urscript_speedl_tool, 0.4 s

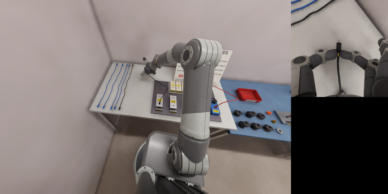R -2 674 727, -35 81 47, 73 -8 68, 5, tips 0 -17 158, 30 101 173, 0 11 160, -30 104 172. Base. Head 13 57. Camera 1547, 0 84 54, 100 0 0

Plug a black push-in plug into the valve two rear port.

speedl(in_tool([0.032, -0.003, -0.184, -0.18, -0.11, 0.43]), a=5)
rq_move(255)
set_thumb([0.000, 0.008, -0.005])
set_index([0.000, -0.006, 0.004])
set_middle([0.000, -0.008, -0.006])
set_ring([0.000, -0.012, 0.006])
set_base([0.000, 0.000, 0.000])
set_head([0.00, 0.00])
